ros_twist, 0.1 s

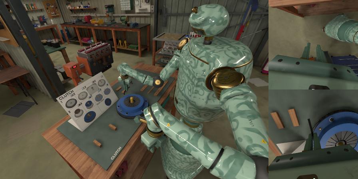R 512 -245 105, 0 0 -100, -87 50 0, 5. L 347 349 208, 0 0 -100, -79 -62 0, 21. Base. Camera 399 642 750, 4 -80 -59, -100 0 -7

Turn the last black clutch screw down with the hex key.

right_twist: {linear: {x: 0.027, y: 0.030, z: -0.028}, angular: {x: -0.21, y: 0.29, z: 0.09}}
right_gripper: {position: 0.000}
left_twist: {linear: {x: 0.000, y: 0.000, z: 0.000}, angular: {x: 0.00, y: 0.00, z: 0.00}}
left_gripper: {position: 0.021}
cmd_vel: {linear: {x: 0.000, y: 0.000}, angular: {z: 0.00}}
